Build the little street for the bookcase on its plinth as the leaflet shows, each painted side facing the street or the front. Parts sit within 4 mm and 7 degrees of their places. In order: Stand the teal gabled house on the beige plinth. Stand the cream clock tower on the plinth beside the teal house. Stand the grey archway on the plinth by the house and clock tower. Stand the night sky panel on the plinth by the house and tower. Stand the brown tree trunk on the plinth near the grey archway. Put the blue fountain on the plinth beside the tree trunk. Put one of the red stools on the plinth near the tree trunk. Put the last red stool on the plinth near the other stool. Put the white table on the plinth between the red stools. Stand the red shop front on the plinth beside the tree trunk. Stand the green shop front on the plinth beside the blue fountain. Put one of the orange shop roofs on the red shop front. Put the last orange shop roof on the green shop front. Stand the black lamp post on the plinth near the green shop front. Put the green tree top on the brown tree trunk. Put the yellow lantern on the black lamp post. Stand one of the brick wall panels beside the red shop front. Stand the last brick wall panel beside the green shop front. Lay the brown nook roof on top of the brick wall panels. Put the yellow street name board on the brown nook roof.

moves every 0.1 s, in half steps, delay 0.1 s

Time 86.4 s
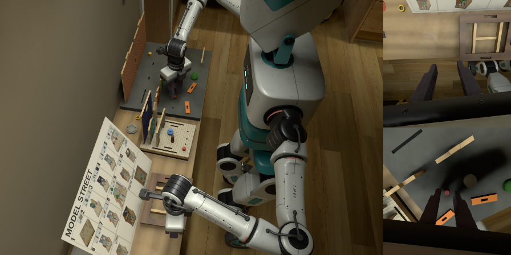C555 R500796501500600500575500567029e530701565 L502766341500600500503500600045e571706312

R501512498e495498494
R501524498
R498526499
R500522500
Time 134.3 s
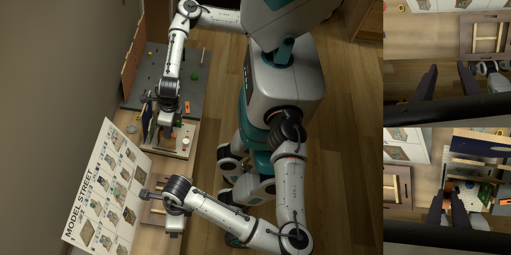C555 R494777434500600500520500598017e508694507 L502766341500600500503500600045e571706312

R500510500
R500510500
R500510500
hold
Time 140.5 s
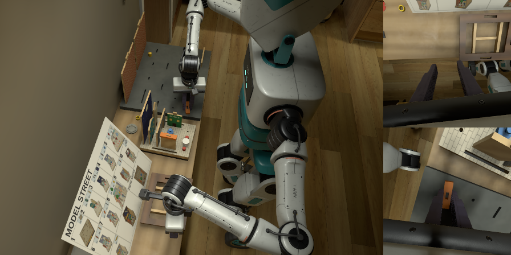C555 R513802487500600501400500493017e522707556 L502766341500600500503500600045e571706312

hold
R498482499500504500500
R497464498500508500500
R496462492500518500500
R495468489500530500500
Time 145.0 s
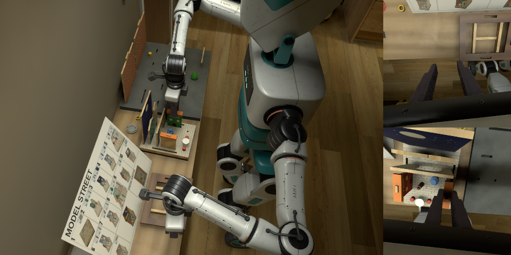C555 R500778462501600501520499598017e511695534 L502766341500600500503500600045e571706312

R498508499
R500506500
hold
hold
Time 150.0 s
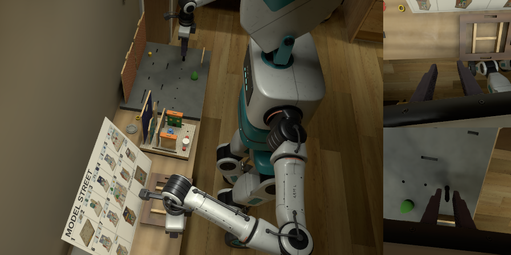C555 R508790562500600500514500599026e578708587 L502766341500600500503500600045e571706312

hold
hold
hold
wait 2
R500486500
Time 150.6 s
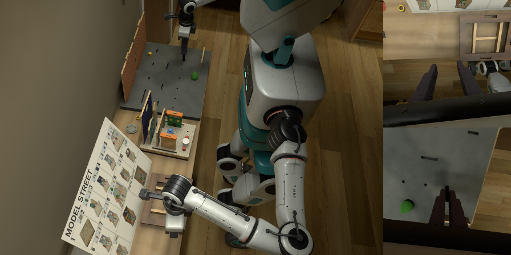C555 R508790562500600500514500599009e578708587 L502766341500600500503500600045e571706312

R500472500
R500462500
R500456493
R502452470
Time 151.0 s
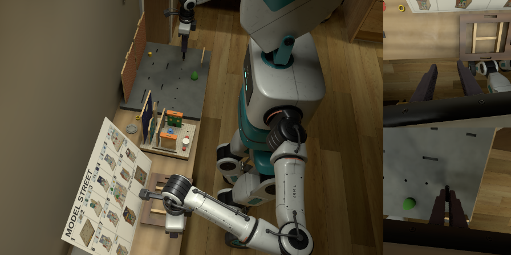C555 R508785562500600500514500599009e579708587 L502766341500600500503500600045e571706312

R504450439501502498500
R505460415e461480492
R506474403e451474492
R508480397498502499500
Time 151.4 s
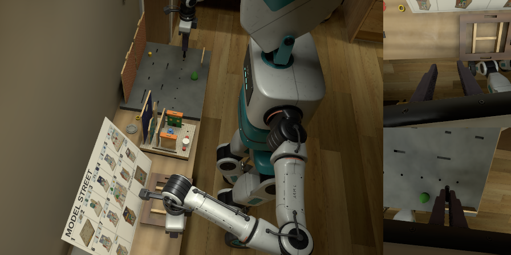C555 R509775550500600501515499599009e574705587 L502766341500600500503500600045e571706312

R508482397
R506482396
R506484396497502500500
R507490394e419468459
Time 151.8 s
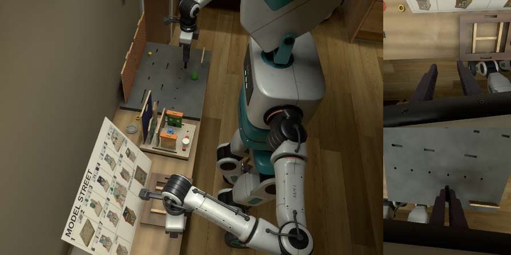C555 R510770527500600502516498599009e559700583 L502766341500600500503500600045e571706312

R507494394e418466453
R507498394e414472441
R507502394498502499500e415478434
R506508396e418486426
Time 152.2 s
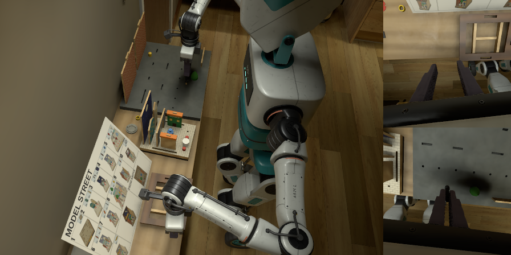C555 R512769504500600501517499599009e540693572 L502766341500600500503500600045e571706312

R506512396497502500500e426488422
R506514396
R506516396497502500500
R506518396
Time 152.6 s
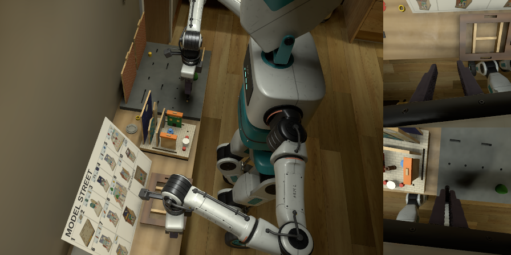C555 R513771482500600501519498598009e523690554 L502766341500600500503500600045e571706312

R505520400
R505526415e466506414
R504532434e476512431
R502534462499502502500
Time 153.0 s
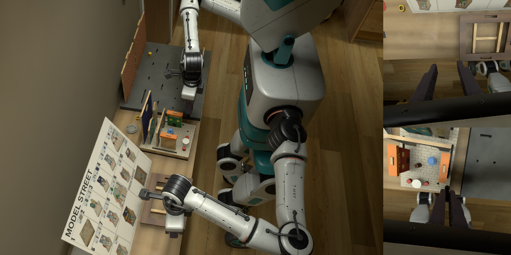C555 R514776460501600501519499598009e512692533 L502766341500600500503500600045e571706312

R499530487
R498518499
hold
R500500500
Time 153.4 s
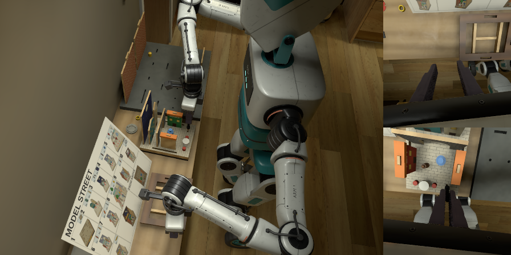C555 R514782455500600501520499598009e509695527 L502766341500600500503500600045e571706312

hold
hold
R499504502498500499500
R498508499
R498510499
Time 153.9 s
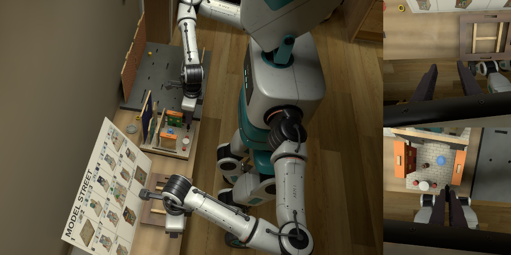C555 R514782455500600500520500598009e509695528 L502766341500600500503500600045e571706312

R500510500
R500510500
R500510500
R500510500
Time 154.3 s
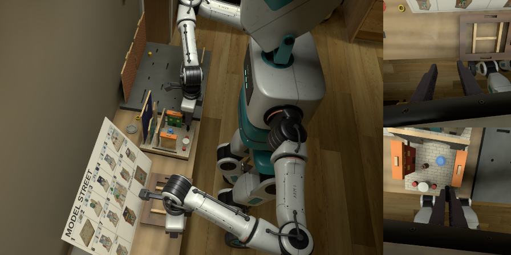C555 R514784455501600500520500598009e509697528 L502766341500600500503500600045e571706312

R500510500
R500510500
R500510500
R500510500
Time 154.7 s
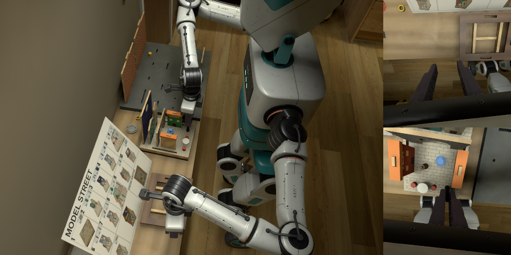C555 R514787455501600500520500598009e509698527 L502766341500600500503500600045e571706312

R500508500
R500506500
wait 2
R500502500
R500502500500500500510
hold
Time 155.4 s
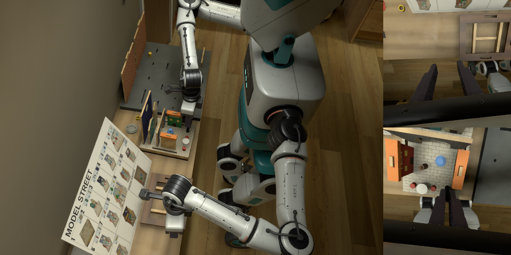C555 R514788455500600500520500598009e509699527 L502766341500600500503500600045e571706312

hold
hold
hold
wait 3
R500480500
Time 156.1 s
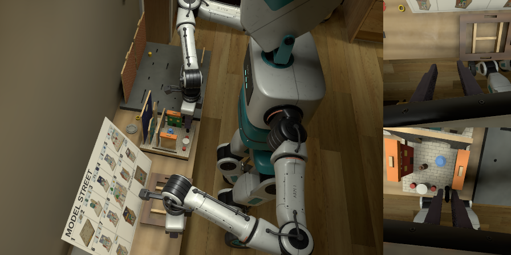C555 R514788455500600500520500598019e509699527 L502766341500600500503500600045e571706312

R502458501
R501438506500498500500
R501432516500496500505e514458522
R504456550500486500500
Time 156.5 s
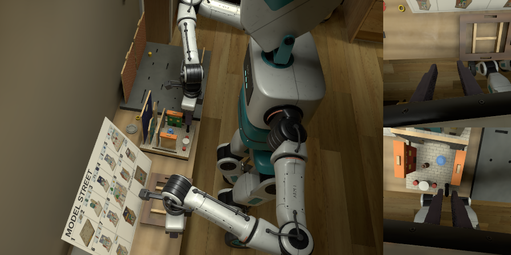C555 R514780456500600500520500598019e510695529 L502766341500600500503500600045e571706312

R506488583500476500510
R508508602501472498500
R508516605501472498505
R510518603500472500500e560512598
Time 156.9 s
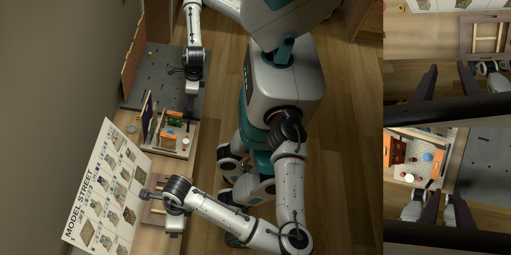C555 R515775471500600500505500600029e517692545 L502766341500600500503500600045e571706312

R510518603502472501505e568510594
R510516603503472500500
R507516603503470500505
R507516603503470500500
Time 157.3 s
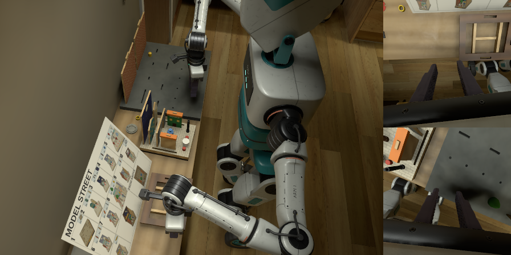C555 R518779494500600499483501599039e532696566 L502766341500600500503500600045e571706312

R510516603503472500504
R510516603503472500500
R509516600502472501504
R508516592502474501500
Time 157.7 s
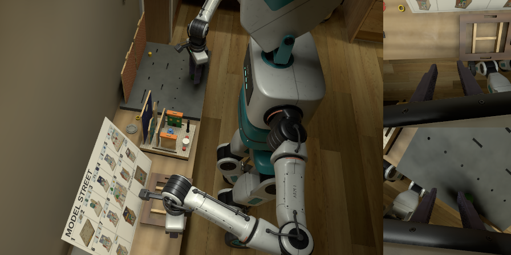C555 R520782516500600500462500593048e555702581 L502766341500600500503500600045e571706312

R507516576503478500500
R502518548501486498500
R500522524
R500516507502498501500
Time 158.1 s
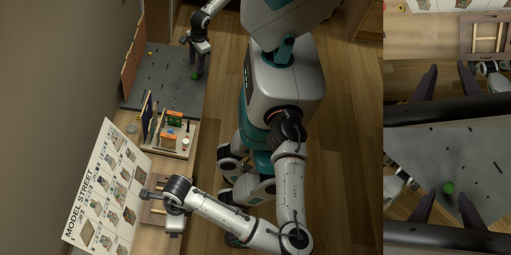C555 R522786532500600499448501586052e572706586 L502766341500600500503500600045e571706312

hold
R500500500
hold
R500502500
R498512499
